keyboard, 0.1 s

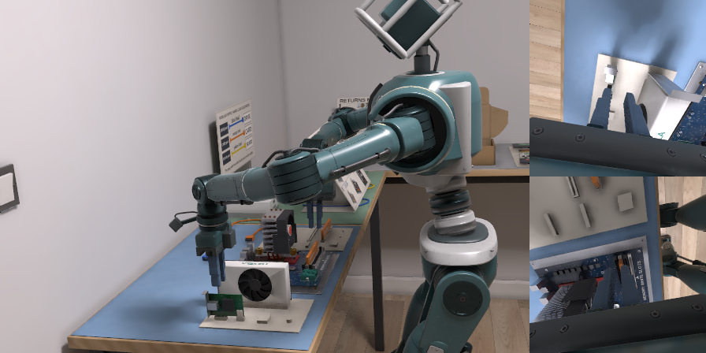R 99 541 1738, -4 100 0, 96 3 -27, 11. L -146 541 1378, 0 100 1, 28 -1 96, 20. Base. Camera 638, -2 22 97, 100 8 0

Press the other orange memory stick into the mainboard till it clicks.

R> d6 f4 w23 z4
